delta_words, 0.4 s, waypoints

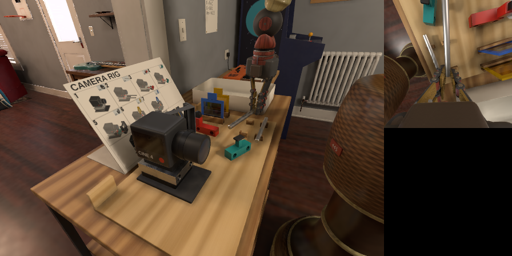R 226 296 642, 0 100 1, -71 -1 70, 13. Camera 394, -3 50 87, 100 6 0

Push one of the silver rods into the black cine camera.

R left 27 up 20 near 114 tipnear 1 cw 33 close 7
